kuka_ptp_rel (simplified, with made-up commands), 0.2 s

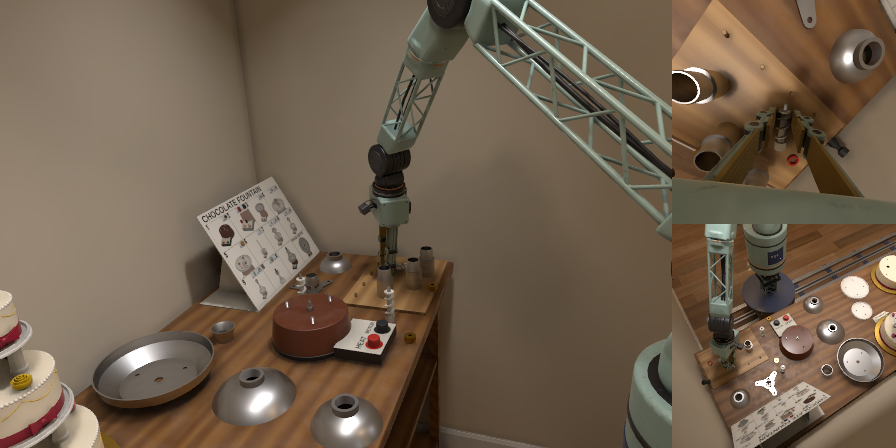R joints 42 52 93 -5 25 109, 688 -614 41, 10 -14 -99, 54 -82 17, 33. Torso joints 103. Camera 286 708 665, 37 -87 -33, -93 -36 -7

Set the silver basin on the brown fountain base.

PTP_REL {A1 -0.11, A2 -1.07, A3 0.42, A4 0.08, A5 0.65, A6 0.00}
